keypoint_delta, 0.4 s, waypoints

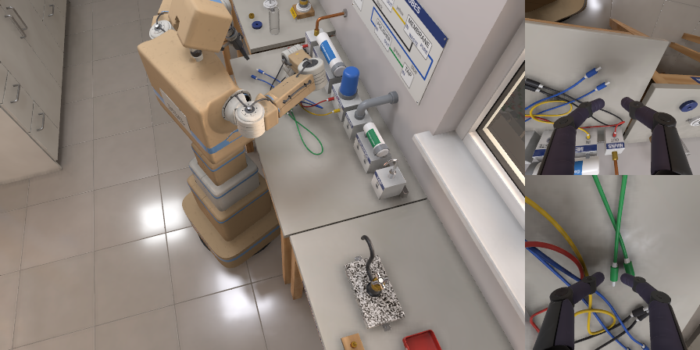R 58 1284 1171, -2 100 8, -96 0 -28, 23, tips 0 -20 146, 0 20 147. L -157 1197 1430, 31 92 24, -41 -10 91, 23, tips 0 21 146, 0 -19 146. Base. Camera 1328, -5 85 52, 100 6 0

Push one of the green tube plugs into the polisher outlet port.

R504523504506500499497500497i500500500 L500500500498500505502501496t500500500i500500500 B500500500
